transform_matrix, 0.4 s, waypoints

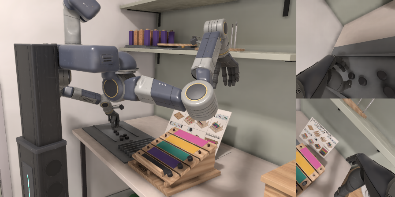R 429 -426 453, 0 0 -100, 100 0 0, 96, tips 15 -12 123, 21 106 124, 4 106 125, -13 107 122, -28 104 102. L 561 369 51, 1 0 -100, -90 -43 0, 33, tips 15 -23 124, 23 -71 126, 6 -71 125, -10 -40 66, -22 -39 60. Base. Camera -504 -848 604, 74 64 -21, 66 -75 2
right matrix: 0.000 1.000 -0.002 0.429 1.000 0.000 0.002 -0.426 0.002 -0.002 -1.000 0.453; gripper: 0.096; thumb: 0.015 -0.012 0.123; index: 0.021 0.106 0.124; middle: 0.004 0.106 0.125; ring: -0.013 0.107 0.122; little: -0.028 0.104 0.102
left matrix: 0.428 -0.904 0.005 0.561 -0.904 -0.428 -0.002 0.369 0.004 -0.004 -1.000 0.051; gripper: 0.033; thumb: 0.015 -0.023 0.124; index: 0.023 -0.071 0.126; middle: 0.006 -0.071 0.125; ring: -0.010 -0.040 0.066; little: -0.022 -0.039 0.060
base: 0.000 0.000 0.000

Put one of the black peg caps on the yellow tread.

right matrix: 0.000 1.000 -0.002 0.430 1.000 0.000 0.003 -0.426 0.003 -0.002 -1.000 0.453
left matrix: 0.434 -0.901 0.006 0.561 -0.901 -0.434 0.004 0.366 -0.001 -0.007 -1.000 0.028; thumb: 0.015 -0.022 0.124; index: 0.023 -0.070 0.126; ring: -0.010 -0.040 0.065; little: -0.021 -0.039 0.060
